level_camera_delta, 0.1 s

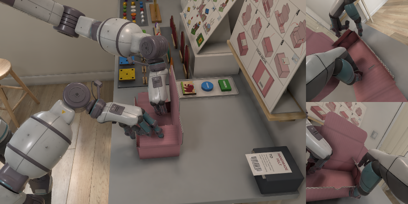R -41 693 605, 45 89 0, 83 -43 -35, 61, tips 20 3 153, 21 114 155, 8 54 93. L 12 752 773, 15 98 9, -7 -8 99, 0, tips 23 -42 154, 26 -60 153, 9 -55 79. Base. Camera 775, -2 67 74, 100 2 0

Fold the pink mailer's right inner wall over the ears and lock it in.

R507508518497497514496t502503500i500498500m501500499 L499524503500501502500t501484495i501505498m500500500 B500500500
